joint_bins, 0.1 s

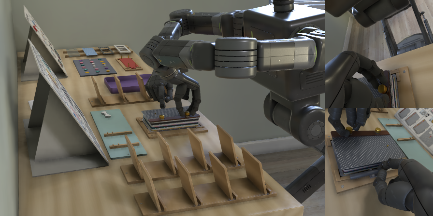R joints 90 67 -92 128 -93 42 -161, 380 -130 16, -21 24 -95, 69 72 3, 0, tips 32 78 94, 29 110 121, 5 40 64, -10 37 59, -22 38 55. L joints 105 23 -99 96 132 -83 -93, 373 33 51, 0 0 -100, 94 34 0, 17, tips 15 -29 123, 25 -61 125, 5 -61 125, -10 -43 57, -22 -41 51. Torso joints 190. Base. Camera 825 1295 531, -27 -90 -33, -96 29 0

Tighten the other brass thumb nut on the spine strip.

128 128 128 128 128 128 128 0 128 128 128 128 128 128 128 128 128 128 128 128 128 128 128 134 140 122 142 123 155 163 57 128 127 128 128 130 128 129 128 128 128 128 131 129 129 131 127 128 128 128
